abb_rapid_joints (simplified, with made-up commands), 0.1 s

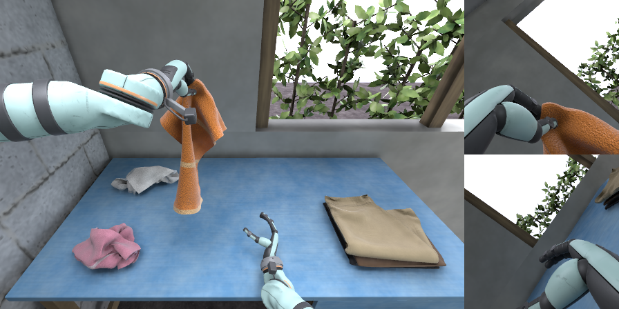R joints 26 4 -32 48 38 50 56, 576 -74 905, 68 68 26, 71 -71 0, 70, tips 13 -2 104, 18 81 105, 3 81 105. L joints 100 62 -77 110 42 -67 106, 595 96 1333, 73 -15 -67, -65 14 -75, 0, tips 22 -37 103, 17 -49 106, 7 -44 104. Torso joints 340. Base. Head 0 32. Camera 102 1 1490, 83 0 -56, 0 -100 0
T_ROB_R: MoveAbsJ [25.6,4.4,-32.3,48.2,38.0,49.5,55.7], v10, fine, tool0;
T_ROB_R: g_MoveTo 70.2;
T_ROB_R: Set_thumb [12.5,-2.2,104.3];
T_ROB_R: Set_index [18.0,80.6,105.4];
T_ROB_R: Set_middle [3.5,80.7,105.2];
T_ROB_L: MoveAbsJ [100.2,62.2,-77.4,109.8,41.7,-66.5,105.9], v10, fine, tool0;
T_ROB_L: g_MoveTo 0.0;
T_ROB_L: Set_thumb [22.1,-37.3,102.7];
T_ROB_L: Set_index [17.3,-49.4,106.4];
T_ROB_L: Set_middle [7.0,-44.0,104.2];
Set_torso [340.3];
Set_base [0.0,0.0,0.0];
Set_head [0.0,31.5];

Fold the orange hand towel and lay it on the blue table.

T_ROB_R: MoveAbsJ [25.7,4.4,-32.3,47.9,38.0,49.6,55.8], v20, fine, tool0;
T_ROB_R: Set_thumb [12.6,-1.9,104.4];
T_ROB_R: Set_index [18.0,80.7,105.4];
T_ROB_R: Set_middle [3.5,80.9,105.2];
T_ROB_L: MoveAbsJ [100.1,62.2,-77.4,109.6,41.6,-66.4,105.9], v10, fine, tool0;
T_ROB_L: Set_thumb [20.0,-71.5,78.6];
T_ROB_L: Set_index [15.6,-17.8,88.0];
T_ROB_L: Set_middle [3.9,-33.0,97.4];
Set_head [0.2,31.6];
